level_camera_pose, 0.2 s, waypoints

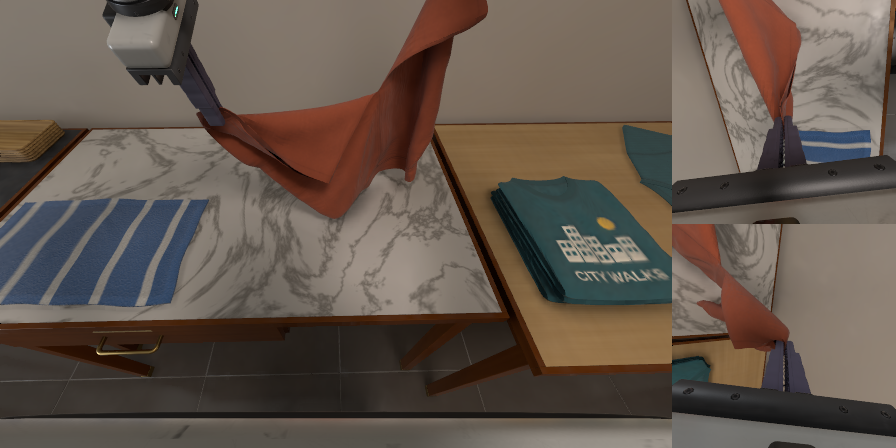R 203 27 533, -2 74 67, -2 -67 74, 4. L -195 218 394, -1 94 34, 2 34 -94, 4. Base. Head 0 52. Camera 684, 0 79 62, 100 0 0
R551507383498574567498433574004 L451554349499594534502534406004 B500500500 E500500

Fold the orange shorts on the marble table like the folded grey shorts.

R551505383498574567498433574001 L450546353499591541502541409000 E500499
